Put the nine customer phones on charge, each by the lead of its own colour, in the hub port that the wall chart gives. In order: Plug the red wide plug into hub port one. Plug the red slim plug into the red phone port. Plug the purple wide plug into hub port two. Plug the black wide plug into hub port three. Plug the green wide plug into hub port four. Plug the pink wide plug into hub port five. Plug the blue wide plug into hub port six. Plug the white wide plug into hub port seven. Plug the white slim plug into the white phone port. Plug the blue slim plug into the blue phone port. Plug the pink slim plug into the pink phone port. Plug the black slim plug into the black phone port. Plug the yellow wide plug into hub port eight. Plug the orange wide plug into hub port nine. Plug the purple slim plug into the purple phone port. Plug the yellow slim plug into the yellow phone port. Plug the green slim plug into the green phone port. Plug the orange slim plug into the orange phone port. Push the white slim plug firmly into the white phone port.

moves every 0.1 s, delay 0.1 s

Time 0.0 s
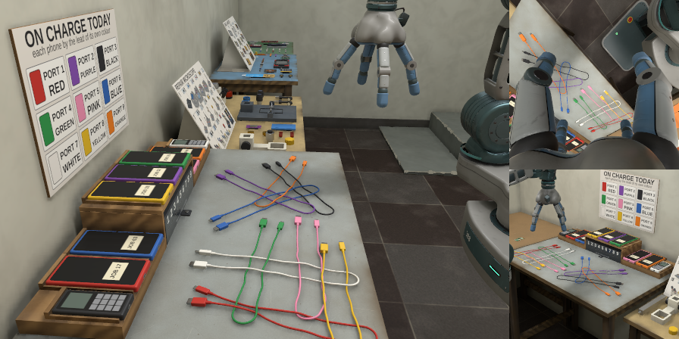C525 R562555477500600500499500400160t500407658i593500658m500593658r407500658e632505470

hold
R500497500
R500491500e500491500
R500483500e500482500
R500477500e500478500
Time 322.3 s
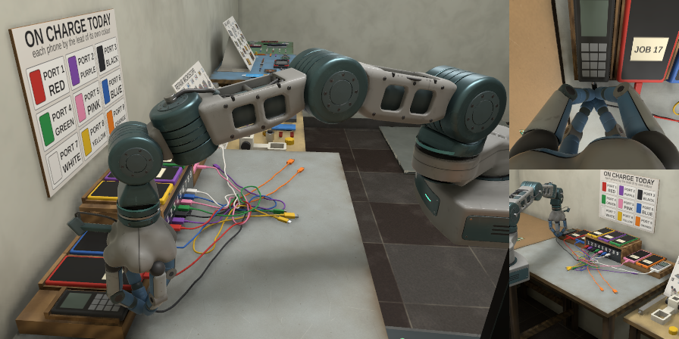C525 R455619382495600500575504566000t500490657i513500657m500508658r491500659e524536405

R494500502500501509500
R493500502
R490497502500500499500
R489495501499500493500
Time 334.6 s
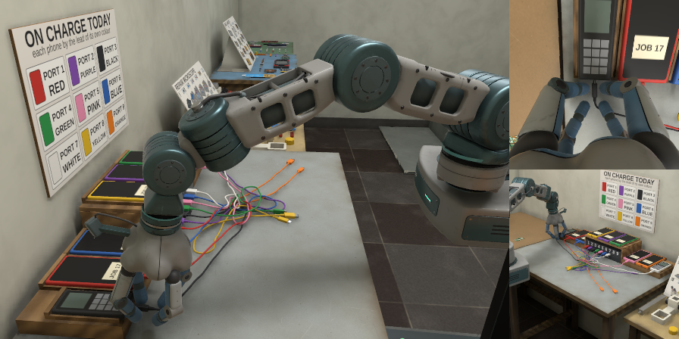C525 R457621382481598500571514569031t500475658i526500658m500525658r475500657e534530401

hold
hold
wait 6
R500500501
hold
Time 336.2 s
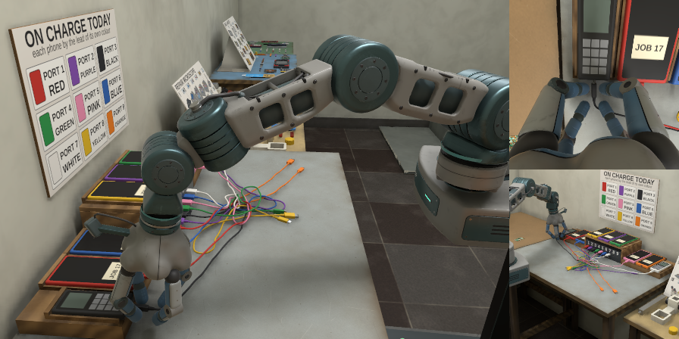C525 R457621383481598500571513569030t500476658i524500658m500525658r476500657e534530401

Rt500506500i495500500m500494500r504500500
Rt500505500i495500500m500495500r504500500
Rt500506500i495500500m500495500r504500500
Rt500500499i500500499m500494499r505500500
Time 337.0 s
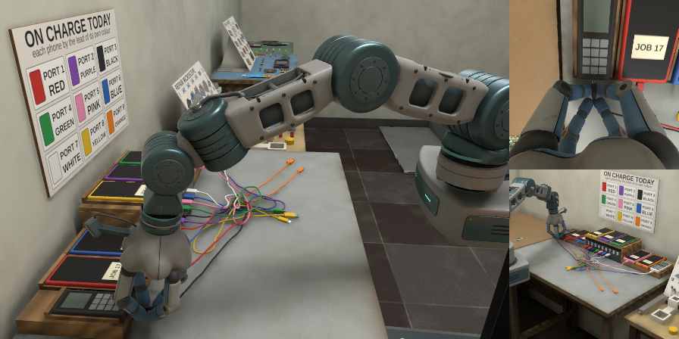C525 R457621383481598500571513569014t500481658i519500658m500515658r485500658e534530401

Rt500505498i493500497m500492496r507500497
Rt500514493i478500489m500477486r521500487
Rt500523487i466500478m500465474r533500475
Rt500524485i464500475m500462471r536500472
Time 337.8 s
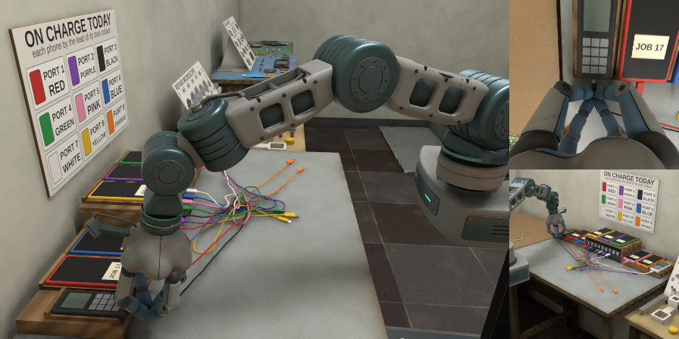C525 R457621382481598500571513569007t500485656i515500656m500511658r489500657e534530401

R498498500499502498500
R497497499499504495500
R495498499500504493500
R495498500500504494500
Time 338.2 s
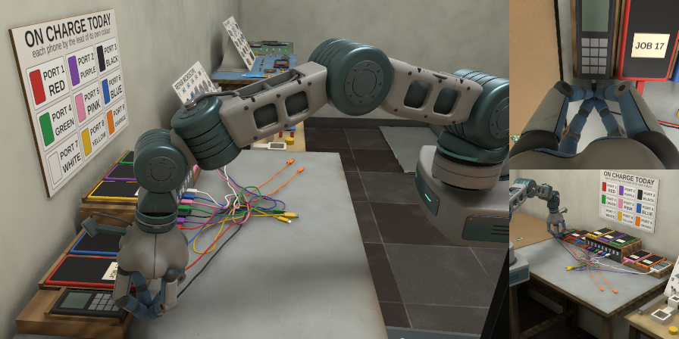C525 R457621382486599500574510567007t500485656i515500656m500511658r489500657e532532401

R495498501
R495499501
hold
R495500501
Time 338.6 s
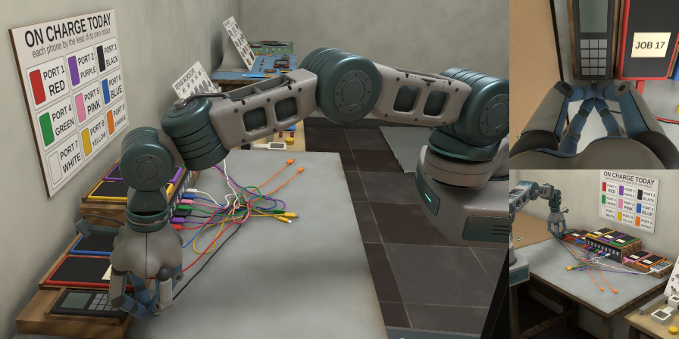C525 R456620382491600501576506565007t500485656i515500656m500511658r489500657e528535402

hold
hold
R495499501499501499500
R494498501499501496500
R493499502500500499500
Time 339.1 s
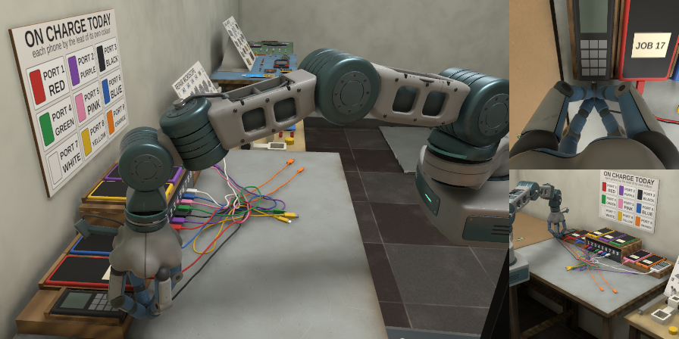C525 R456620382492600501576506565007t500485656i515500656m500511657r489500657e527536403

R494502502500500507500
hold
R495497501500500497500
R494499502500500495500
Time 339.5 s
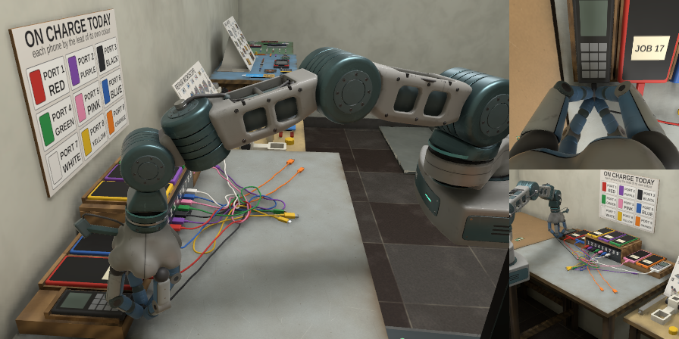C525 R455620382488599501576509565007t500485656i515500656m500511657r489500657e528535403

R494502502500500504500
R494500501500501508500
R494499502499501502500
R493499502499500498500
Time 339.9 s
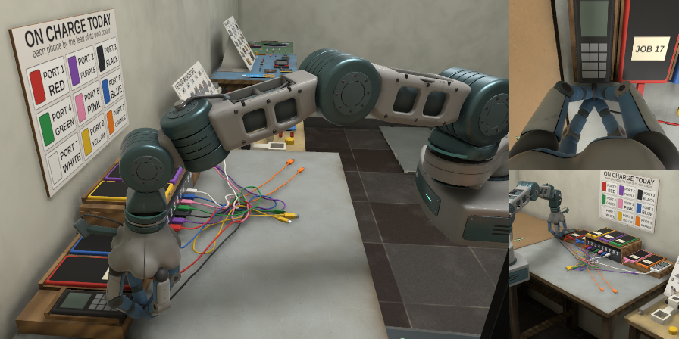C525 R455620382488599501576508565007t500485656i515500656m500511657r489500657e528536402

hold
hold
R499501500500500500500
R499500501
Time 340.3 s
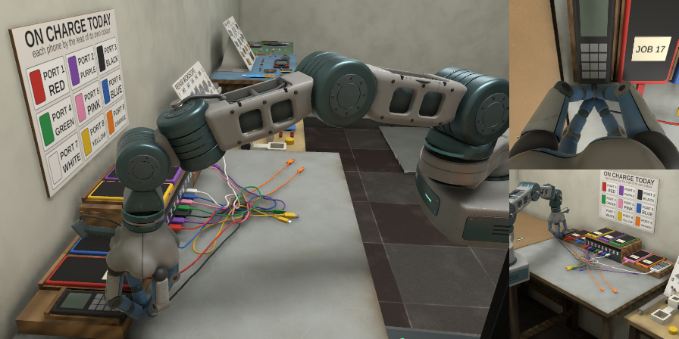C525 R455621382491600500576507565007t500485656i515500656m500511658r489500657e527537403

R499499501500501501500t500522486i467500476r534500474
R499499502t500515491i476500484m500474481r524500482
R500499502t500502498i494500496m500495494r504500495
R501499501t500492501i507500500m500511499r489500500
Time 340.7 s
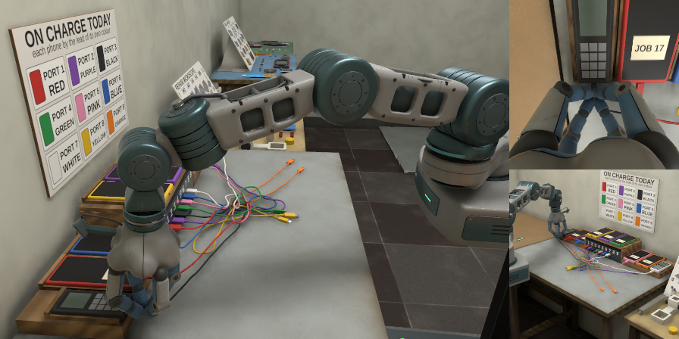C525 R455620382490600501576507565007t500485656i515500656m500511657r489500657e528536403

R502499501t500491501i509500501m500513500r487500501
R502498500t500491502i510500502m500514501r486500502
R503496499i506500502r492500502
R505489498t500499501i502500501m500505501r498500501
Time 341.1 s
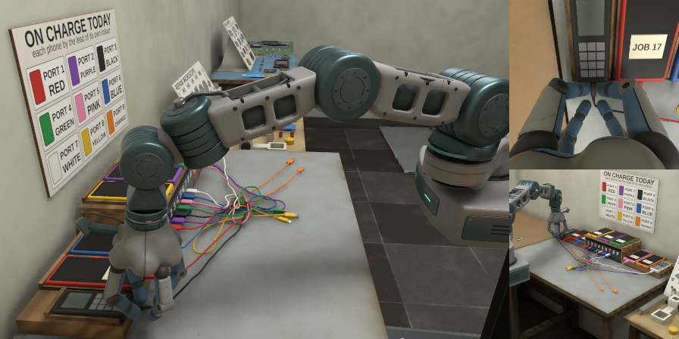C525 R456620382490599501576507564027t500476657i523500657m500522657r477500657e528534403

R507484499t500501500r501500500
R509480500i499500500m500499501
R509480500m500498501
R506489501m500497500r501500500
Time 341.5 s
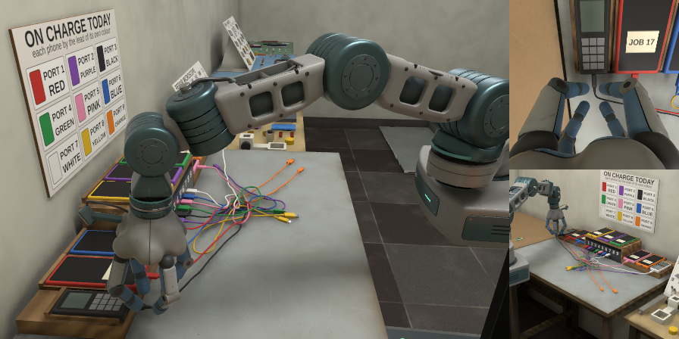C525 R459614382490599500576507564033t500475658i525500658m500527658r475500658e531529402

R502498501
hold
hold
R508495510500499499500t500499500i501500500m500501500r499500500
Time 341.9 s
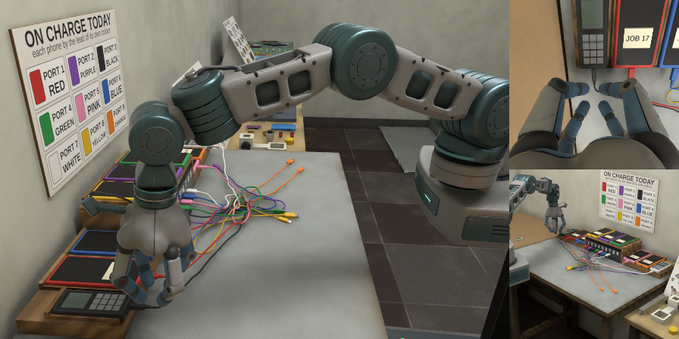C525 R460611382490600501576507564030t500475658i524500658m500524658r476500658e533526402

R517490520
R524484530500499499500
R528483535500499499500
R531486538500498498500
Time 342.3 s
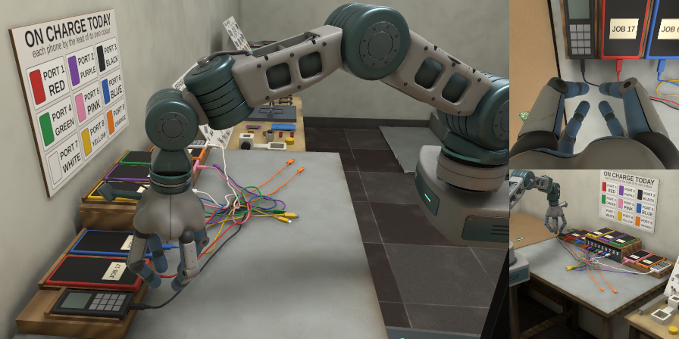C525 R466607389491600500575507565031t500475658i525500658m500525658r475500658e538518405

R533489540e526475516
R533493541500499498500e526480516
R533496541500498498500
R533499542501498498500
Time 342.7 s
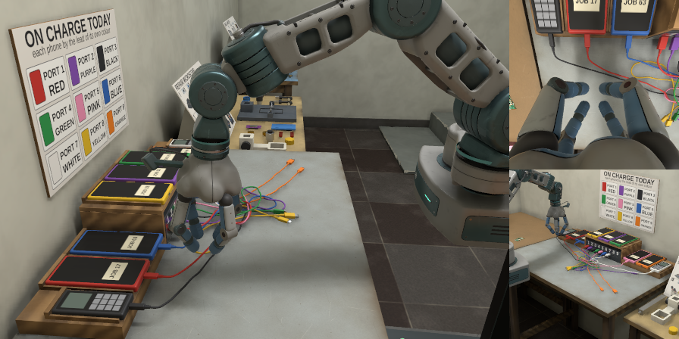C525 R480603406492600499574506567032t500474658i525500658m500525658r475500658e550506412

R533501542501499497500
R533502541500499497500
R533504541500498498500
R533506541501498498500
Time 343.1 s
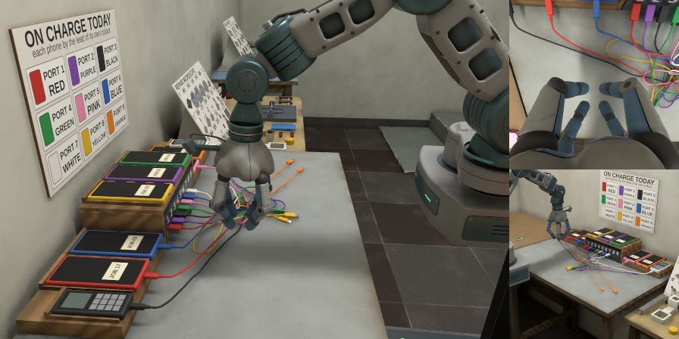C525 R494603424495600499573504569032t500474658i525500658m500525658r475500658e559499420

R533507540501499498500
R532509540500499498500
R532511540500498498500e510498516
R532514540e508501518
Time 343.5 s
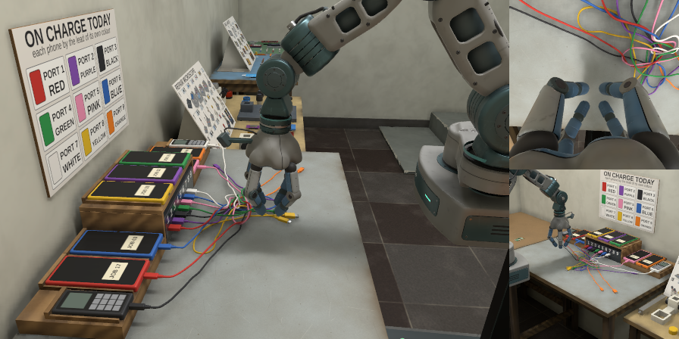C525 R509606441497600499571503571032t500474658i525500658m500525658r475500658e565495427

R531517538501499498500e504502518
R529520536501499498500e500504519
R527522534500499498500
R523519528500499499500
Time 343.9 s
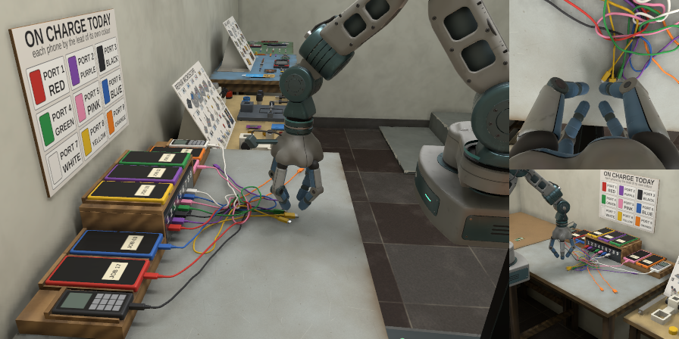C525 R522613458499600500569501572032t500474658i525500658m500525658r475500658e567496435

R516514521501499499500
R509507511
hold
hold
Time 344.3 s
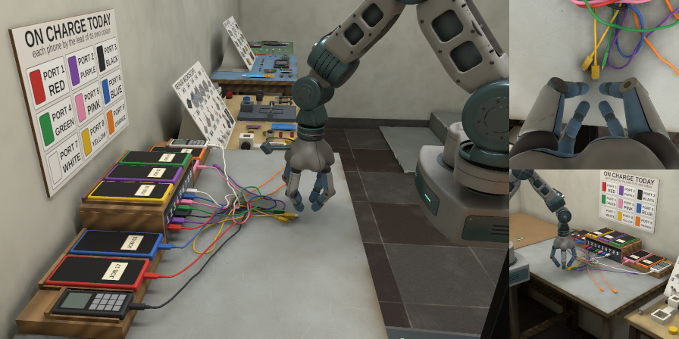C525 R530619467500600500568500573032t500474658i525500658m500525658r475500658e566498441

R500500499500500500500
R499501499
R499509500
R498517501500501500500
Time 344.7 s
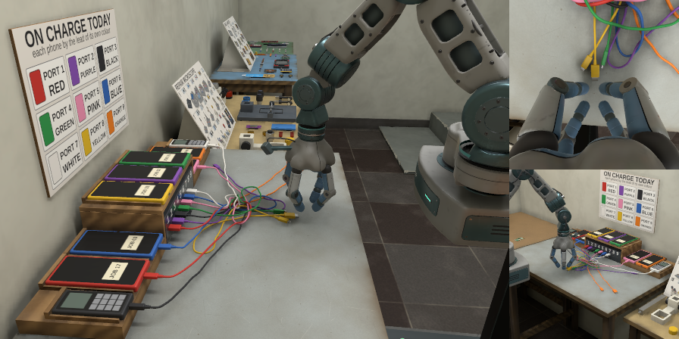C525 R530620467500600500568500573032t500474658i525500658m500525658r475500658e566498441

R496517501
R494511500500501501500
R493505500
R493502500
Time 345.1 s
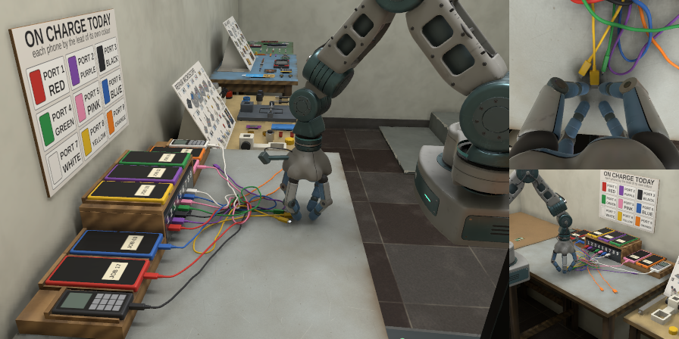C525 R528626467500600500569500572032t500474658i525500658m500525658r475500658e562502443

R493500500
R494500500
R497500500
hold
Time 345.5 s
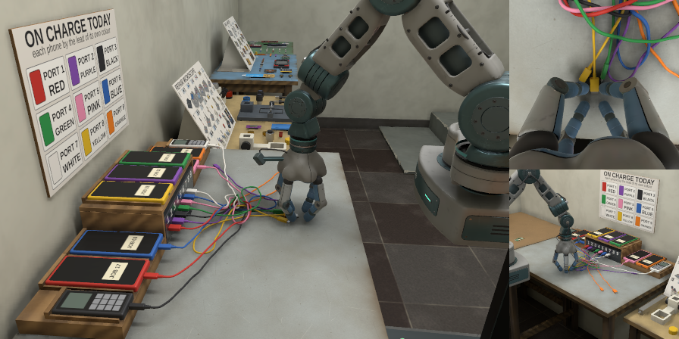C525 R525626467500600500569500572032t500475658i525500658m500525658r475500658e560503444

hold
Rt500505500i494500500m500494500r505500500
hold
Rt500505500r505500500
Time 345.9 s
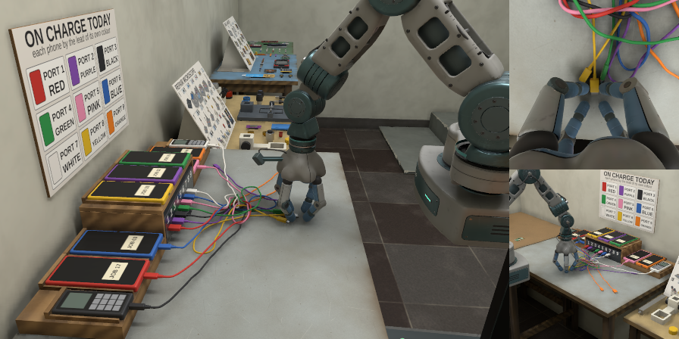C525 R525626467500600500569500572030t500475658i525500658m500525658r475500658e560503444

Rt500500499i499500500m500494500r506500500
Ri500500499m500494500r505500500
R500501500m500494500r506500500
Rm500494500r506500500
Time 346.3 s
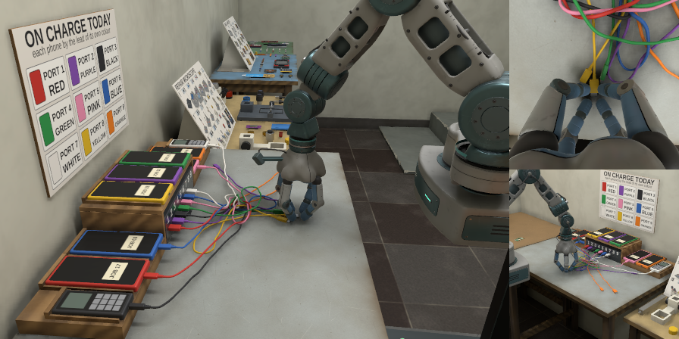C525 R525626467500600500569500572021t500478657i522500658m500517658r482500658e560503444

R500502500t500499501m500494500r506500500
Rm500494500r506500500
Rm500494500r506500500
Rm500494499r507500499
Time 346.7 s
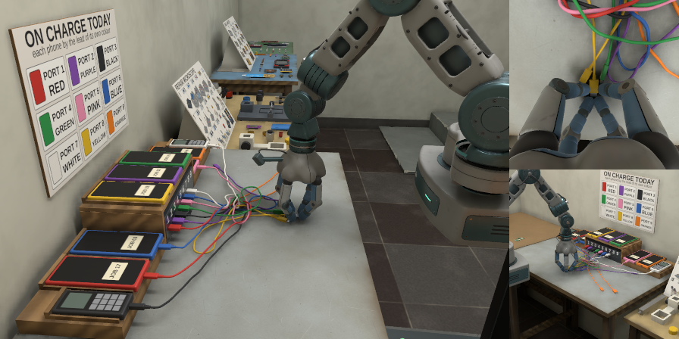C525 R525626467500600500569500572016t500477658i522500658m500512658r488500658e560503444

R499501499t500510496i486500494m500485491r515500491
hold
Rt500506498i492500497m500490494r509500494
hold
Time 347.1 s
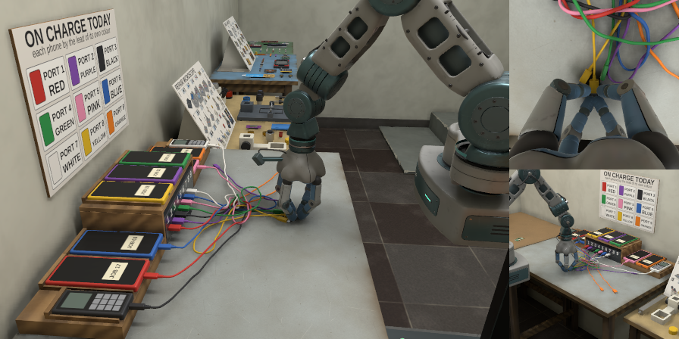C525 R525626467500600500569500572011t500480657i519500656m500509658r490500658e560503444

hold
hold
hold
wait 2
R507499502500494500500
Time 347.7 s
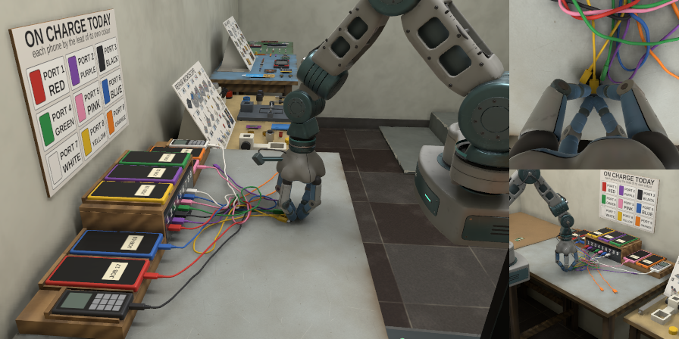C525 R525626467500600500569500572011t500480657i519500657m500510658r490500658e560503444

R513497504500487500500
R514497506500483499500
R512499506500482499500t500503499i495500498m500489495r511500495
R510499507500482500500t500504498i494500497m500488494r512500494
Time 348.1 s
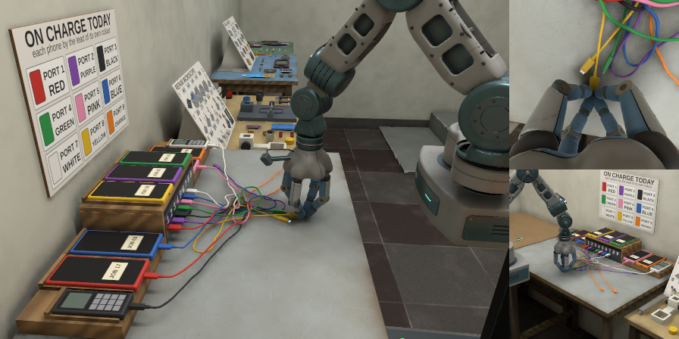C525 R529625469500600500554500584009t500482656i516500655m500510658r490500658e562501444

R509499507500482500500i493500497m500487493r513500493
R509499507500482500500t500505497i492500496m500486492r514500492
R509500507500482500500t500506497i491500496m500484491r515500491
R508500507500482500500t500507496i490500495m500483490r516500490
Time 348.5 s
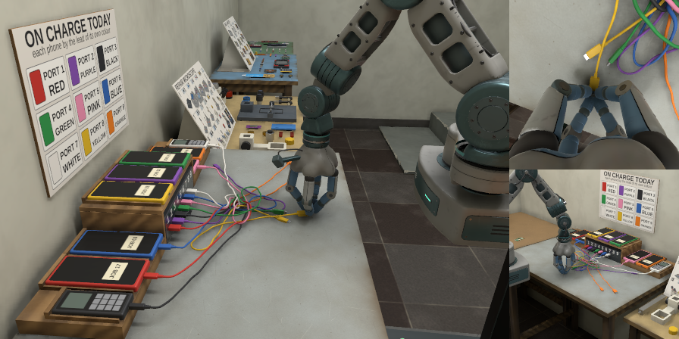C525 R533625472500600500529500596009t500481656i515500655m500509658r490500658e565500446

R506500508500482500500t500508496i489500494m500482489r517500490
R504500510500482499500t500509496i488500494m500481489r518500489
R502500512500482499500t500510495i487500493m500480488r519500488e503505504
R500500512500482500500t500511495i486500492m500479487r520500487e502504505
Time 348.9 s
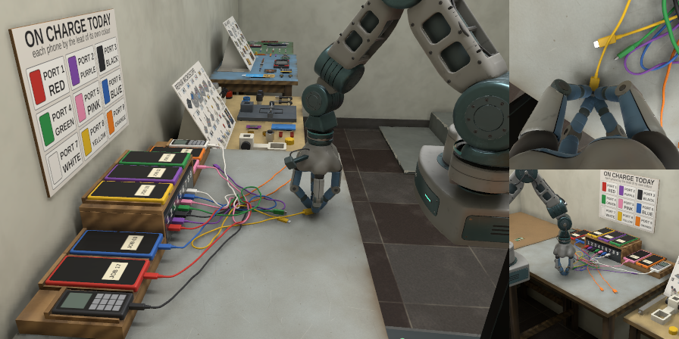C525 R536625475500600500502500600009t500481656i514500655m500509658r491500658e566500448

R500500511500482500500t500512494i486500492m500478486r522500487e500503506
R499501512500483500500i485500491m500477485r522500486
R500501512500482500500t500513493i484500491m500476484r523500485
R500500512500482500500t500514493i483500490m500475484r525500484
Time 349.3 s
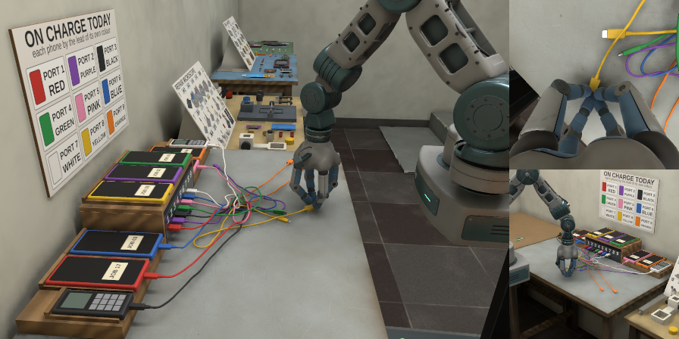C525 R536625481500600500476501597009t500480657i513500654m500509658r491500657e566502450

R500500512501482500500t500515492i483500490m500474483r526500483
R499501513501482500500t500516491i483500489m500473481r526500482
R500501512500483500500t500517491i483500489m500472480r527500481
R499502511500485500500t500518490i483500489m500471479r528500480
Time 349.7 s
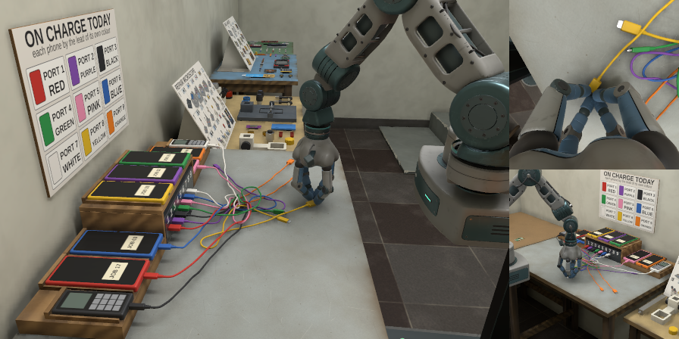C525 R536625486500600500450500587010t500480657i509500652m500509658r491500657e565503453

R499503511500488500500t500519490m500470478r529500479
Rt500519489i484500489m500469477r530500478
Rt500520489i483500489m500468476r531500477
R500503502501500500500t500521488i482500488m500467475r532500476
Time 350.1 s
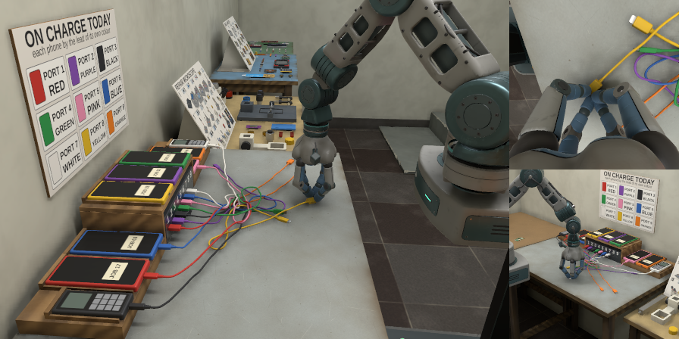C525 R535626489500600499438501579010t500480657i507500651m500509658r492500657e565504455

Ri481500487m500466474r533500475
Rt500522487i480500486m500465473r533500474
R500500501500500500500t500523487i480500485m500464472r534500473
Ri479500485m500463471r535500472
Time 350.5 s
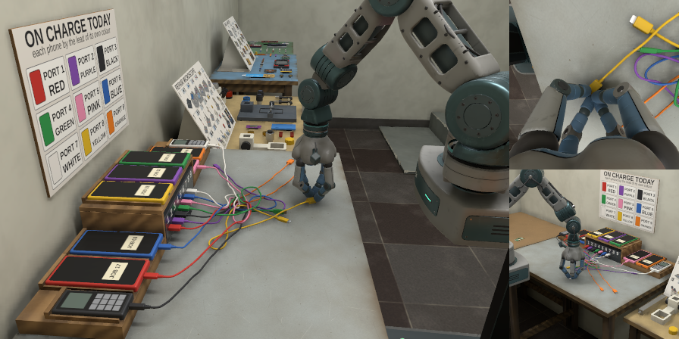C525 R535626489501600499438501578010t500480657i507500651m500509658r492500657e564504455

hold
hold
Rt500524486i479500485
Rt500519489i485500490m500471478r527500479
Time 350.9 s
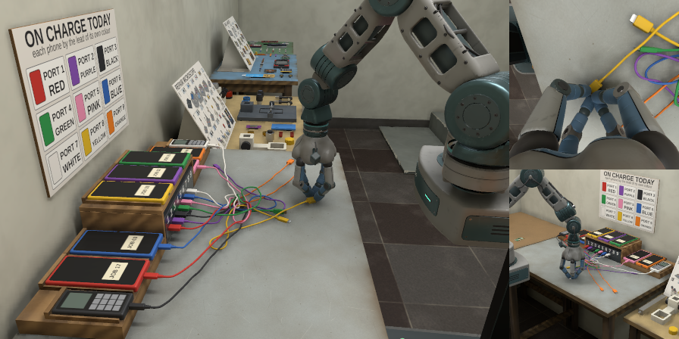C525 R535626489501600499438501578010t500480657i507500651m500509658r492500657e565504455

Rt500506496i502500500m500494492r505500493
Rt500495501i518500506m500515499r484500500
Rt500492501i522500507m500519500r480500501
Rt500491502i524500507
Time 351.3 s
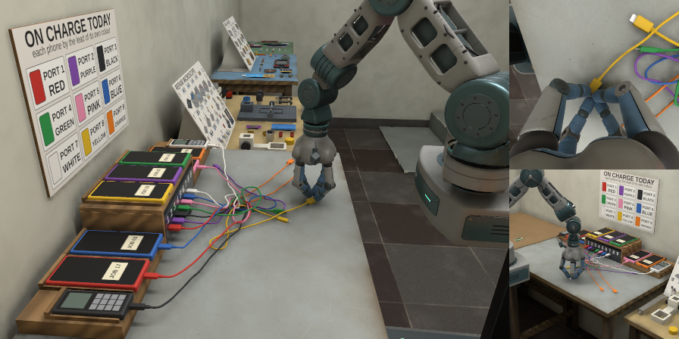C525 R535626489501600499438501578017t500479656i514500653m500515656r486500655e565504455

Rt500493501i512500503
Rt500498500i503500500
Rt500501500i498500500m500501500r499500500
R500498500
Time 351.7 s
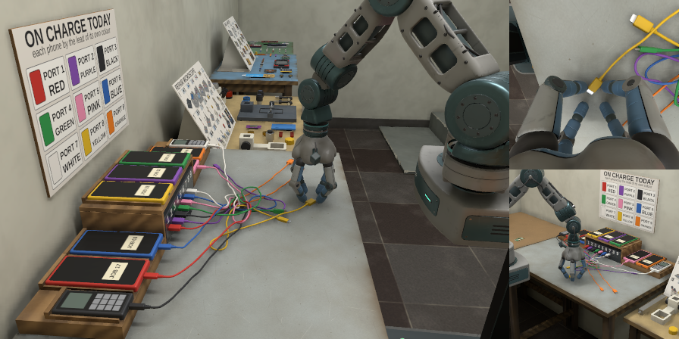C525 R535626489501600499438501578038t500471658i530500657m500528658r472500658e565504455

R500495500i498500500m500499500r501500500
R500489500501500501500
R500483500
R500487500
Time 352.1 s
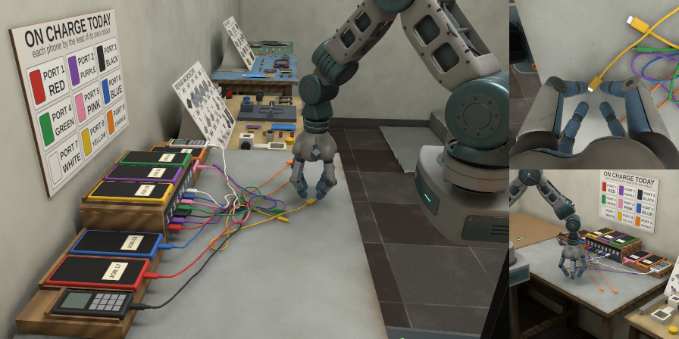C525 R535622489500600500438500578036t500472658i528500657m500528657r472500658e566503454

R500495500
hold
hold
R500500499500505501500t500504500i497500500m500496500r504500500
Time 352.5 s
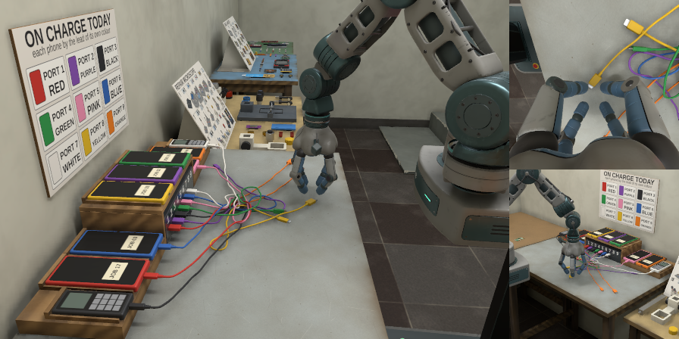C525 R535620489500600500438500578036t500472658i528500657m500527657r473500658e567501453

R500500498500510503500t500506500i495500500m500495500r505500500
R500500497500514505500m500495500r505500500
R499499496500517507500t500504500i495500500m500496500r504500500
R499499496501518507500t500503498i496500498m500495498r505500498
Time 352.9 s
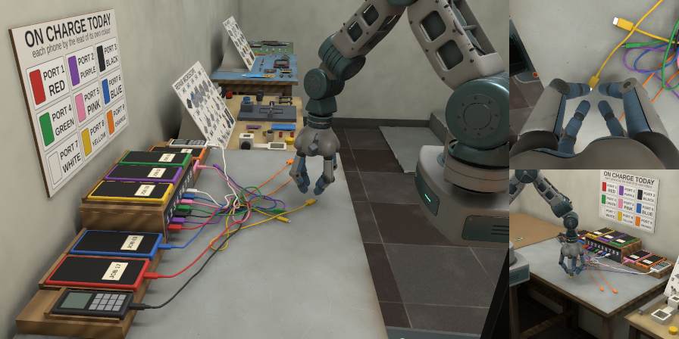C525 R535620488495600501452497587026t500478658i524500657m500523657r477500658e568500452

R499499495502518506500t500508496i489500495m500488495r512500495
R500500495502518506500t500501500i499500500m500499500r501500500
R499499495502518507500t500498501
R499499495503518506500
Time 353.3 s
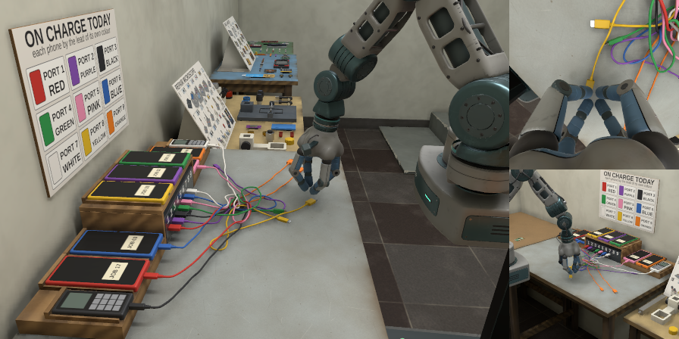C525 R534619486486599506478491597015t500482656i517500655m500516655r484500655e572497450

R499499495504518506500t500498501
R499500495504517506500
R500500496504517505500e505499489
R499499496504518505500
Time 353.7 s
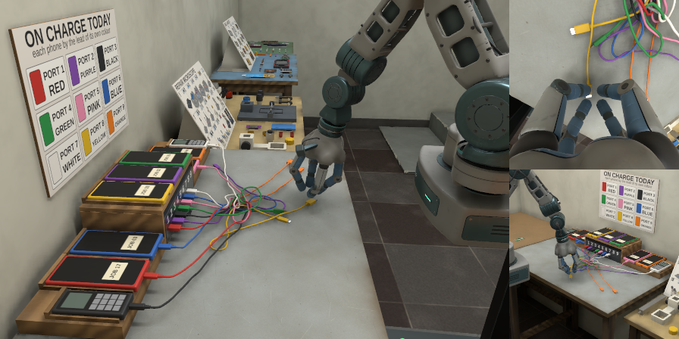C525 R534619484480597516505485599022t500479657i520500657m500520657r480500657e574496446

R499499495505518505500
R498500494505518504500
R498500494505518504500
R499499495506518503500
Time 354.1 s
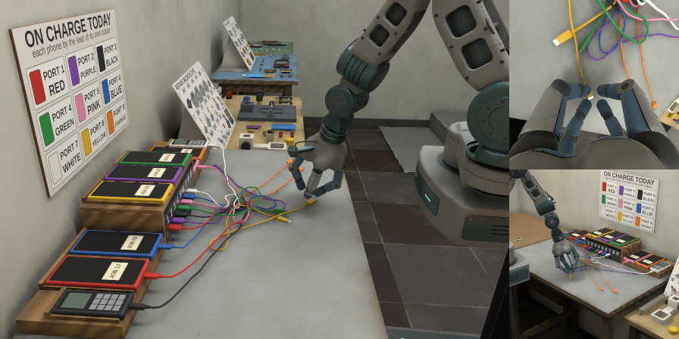C525 R533619482480594528533480592022t500479657i520500657m500520657r480500657e574495441

R499499495506518503500
R498500494506518503500
R498500495506518502500
R498500495507518502500
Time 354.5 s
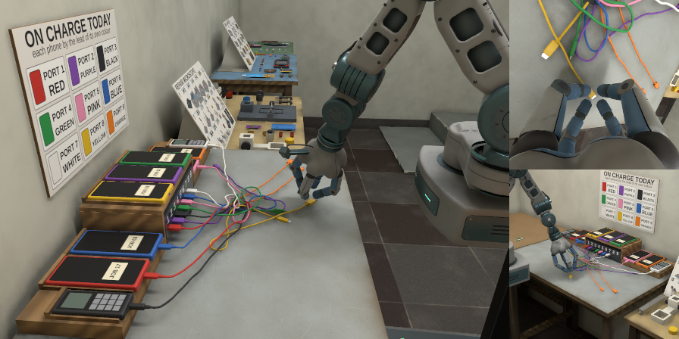C525 R533619481485590541557474578022t500479657i520500657m500520657r480500657e570496435

R497500495507518502500
R498500495507518501500
R498500495507518500500
R497499495507518500500e485514484
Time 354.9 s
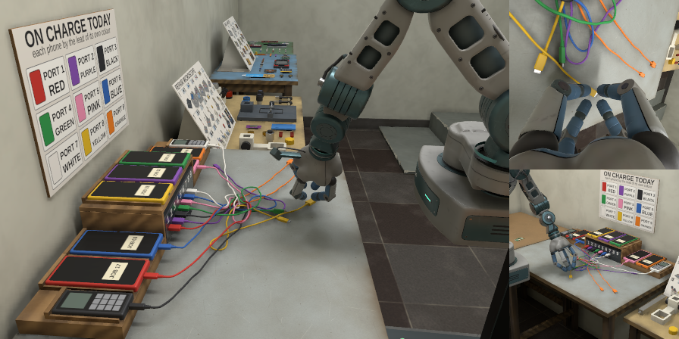C525 R532618479495585552576469557022t500479657i520500657m500520657r480500657e564500428

R497499495507519500500e485516485
R498500495506519499500
R498500496506518499500
R497500496507518499500
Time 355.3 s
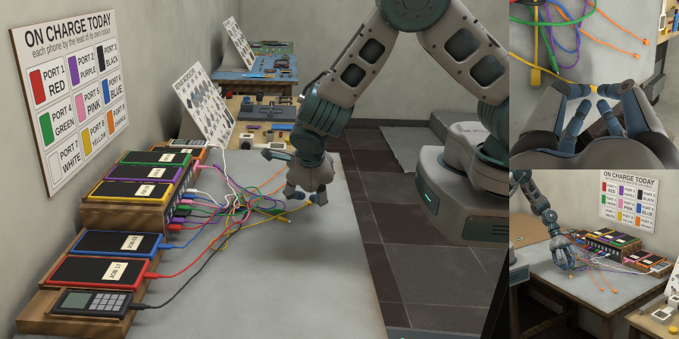C525 R532618477512580559588464531022t500479657i520500657m500520657r480500657e557506422

R497500496507518498500
R497501496506518497500
R497501497506518497500
R498500497506518497500
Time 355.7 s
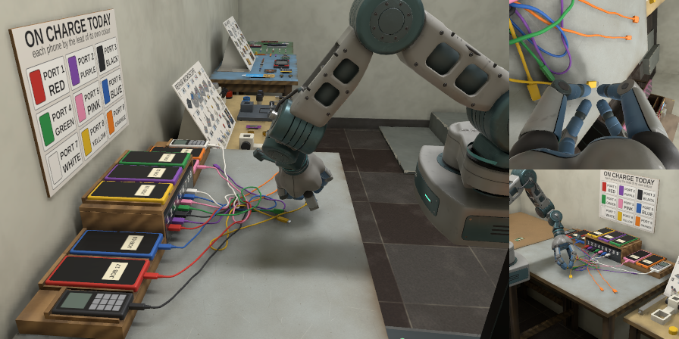C525 R531618475530573561592460502022t500479657i520500657m500520657r480500657e548514419

R497500496505517497500
R497500497505517496500
R498500497505517496500
R498501498504514496500
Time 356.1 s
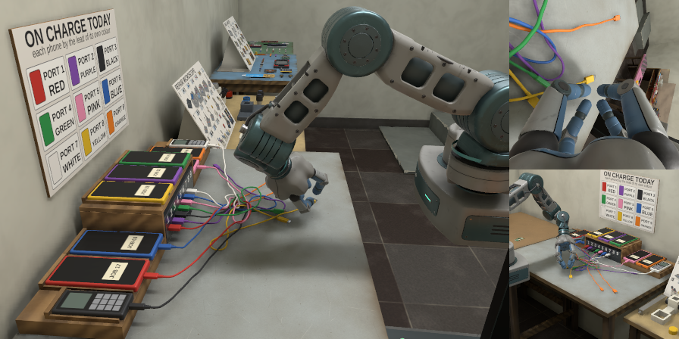C525 R530617473549567556587457475022t500479657i520500657m500520657r480500657e537522420

R499501498502511497500
hold
hold
R500500500501500500500
